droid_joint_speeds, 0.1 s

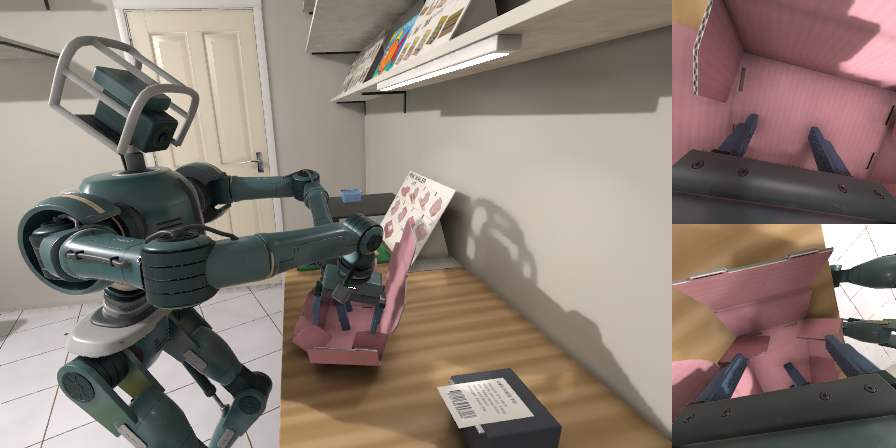R joints 94 26 -99 74 -70 87 -46, 508 -110 95, -20 13 -97, -98 -6 19, 109. L joints 91 17 -106 89 -99 72 -103, 494 33 16, 18 1 -98, 3 -100 0, 71. Torso joints 327. Base. Camera 591 -708 500, -14 94 -30, 99 14 -5

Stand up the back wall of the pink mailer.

[-0.01, 0.21, 0.00, 0.39, -0.11, -0.24, 0.17, 0.01, 0.00, -0.01, 0.00, 0.00, 0.00, 0.01, 0.01, 0.35, 0.000, 0.000, 0.000, 0.00]
